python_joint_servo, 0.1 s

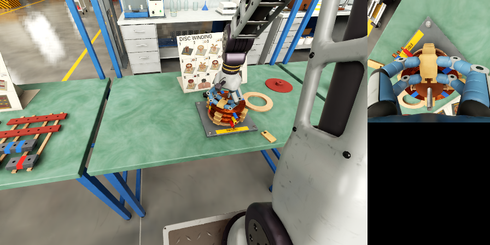R joints 8 20 116 0 44 -53, 752 -67 972, -1 0 -100, 71 71 0, 27, tips 19 -22 130, 18 21 129, -18 21 129, -18 -22 129. Torso joints 402. Base. Camera 294 176 1374, 68 -12 -72, -17 -99 0
arm.servo_j([0.142, 0.349, 2.023, -0.001, 0.775, -0.926])
arm.gripper.move(0.027)
arm.move_thumb(0.019, -0.022, 0.130)
arm.move_index(0.018, 0.021, 0.129)
arm.move_middle(-0.018, 0.021, 0.129)
arm.move_ring(-0.018, -0.022, 0.129)
torso.move(0.402)
base.move(0.000, 0.000, 0.000)

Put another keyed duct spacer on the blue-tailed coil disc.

arm.servo_j([0.143, 0.349, 2.023, 0.000, 0.775, -0.925])
arm.gripper.move(0.012)
arm.move_thumb(0.019, -0.014, 0.125)
arm.move_index(0.018, 0.008, 0.123)
arm.move_middle(-0.018, 0.008, 0.124)
arm.move_ring(-0.018, -0.009, 0.124)
